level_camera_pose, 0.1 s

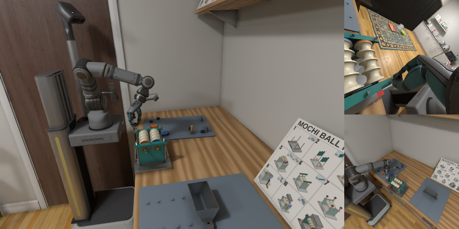R -206 407 932, 0 100 0, -76 1 -65, 12, tips 13 22 104, 13 55 105, 5 38 52. Base. Camera 1391, -2 37 93, 100 5 0
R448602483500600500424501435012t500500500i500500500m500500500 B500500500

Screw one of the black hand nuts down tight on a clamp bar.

R448603483501600500424501435000t501513497i502488496
